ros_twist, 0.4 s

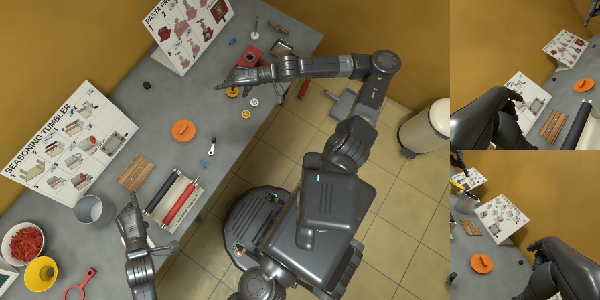R 449 -261 240, 38 26 -89, 73 50 46, 72, tips 15 -12 123, 16 105 124, 6 44 74, -10 40 66, -21 39 59. L 453 254 244, 38 -26 -89, -74 50 -46, 72, tips 15 12 123, 15 -105 124, 6 -44 75, -10 -40 66, -21 -39 60. Base. Camera 166 174 1225, 17 -23 -96, -82 -57 -1

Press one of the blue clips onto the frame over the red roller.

right_twist: {linear: {x: 0.003, y: -0.002, z: -0.002}, angular: {x: 0.00, y: 0.00, z: 0.00}}
right_gripper: {position: 0.072}
right_thumb: {thumb_x: 0.000, thumb_y: 0.000, thumb_z: 0.000}
right_index: {index_x: 0.000, index_y: 0.000, index_z: 0.000}
right_middle: {middle_x: 0.000, middle_y: 0.000, middle_z: 0.000}
right_ring: {ring_x: 0.000, ring_y: 0.000, ring_z: 0.000}
right_little: {little_x: 0.000, little_y: 0.000, little_z: 0.000}
left_twist: {linear: {x: 0.003, y: -0.002, z: -0.001}, angular: {x: 0.01, y: 0.00, z: 0.00}}
left_gripper: {position: 0.072}
left_thumb: {thumb_x: 0.000, thumb_y: 0.000, thumb_z: 0.000}
left_index: {index_x: 0.000, index_y: 0.000, index_z: 0.000}
left_middle: {middle_x: 0.000, middle_y: 0.000, middle_z: 0.000}
left_ring: {ring_x: 0.000, ring_y: 0.000, ring_z: 0.000}
left_little: {little_x: 0.000, little_y: 0.000, little_z: 0.000}
cmd_vel: {linear: {x: 0.139, y: -0.176}, angular: {z: -0.005}}
